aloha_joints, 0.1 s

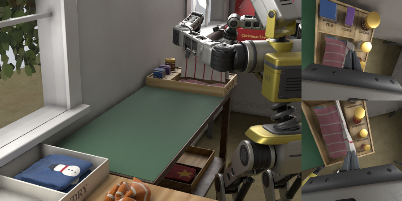R joints 101 7 -93 74 89 -80 13, 533 36 157, 27 10 -96, 79 -59 15, 2. L joints 97 21 -89 53 79 -86 86, 642 194 157, 27 11 -96, 79 -60 16, 2. Torso joints 297. Base. Camera -1429 785 678, 92 -18 -34, -18 -98 1
[1.686, 0.361, -1.552, 0.924, 1.385, -1.508, 1.503, 0.02, 1.766, 0.127, -1.631, 1.283, 1.561, -1.389, 0.225, 0.02, 0.297, 0.000, 0.000, 0.000]

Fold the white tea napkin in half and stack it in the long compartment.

[1.675, 0.338, -1.548, 0.884, 1.383, -1.487, 1.489, 0.00, 1.763, 0.132, -1.646, 1.278, 1.555, -1.371, 0.215, 0.00, 0.296, 0.000, 0.000, 0.000]
